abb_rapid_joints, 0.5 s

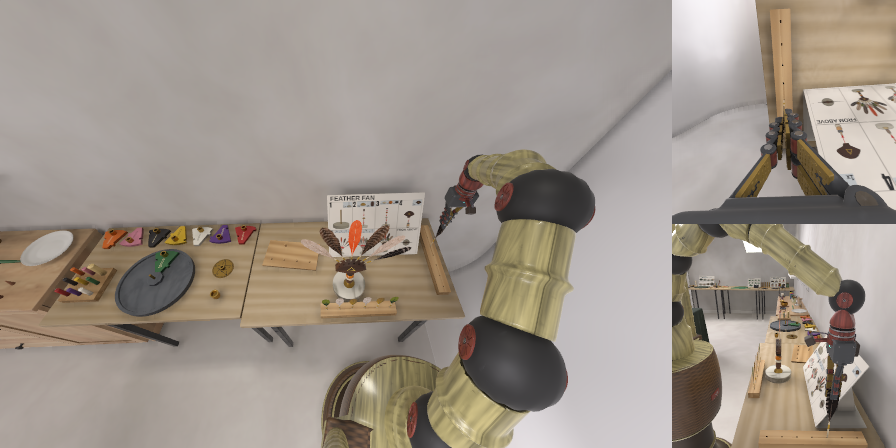R joints 12 28 24 71 0 56 -23, 697 -139 213, 0 0 -100, -19 98 0, 0. Torso joints 254. Base. Camera 54 203 939, 61 11 -79, 17 -98 0
MoveAbsJ [12.0,27.7,24.3,71.4,0.3,56.0,-23.3], vmax, fine, tool0;
g_MoveTo 0.2;
Set_torso [253.8];
Set_base [0.0,0.0,0.0];

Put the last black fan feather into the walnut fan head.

MoveAbsJ [2.6,16.3,27.3,81.3,-7.6,50.8,3.7], vmax, fine, tool0;
g_MoveTo 0.0;
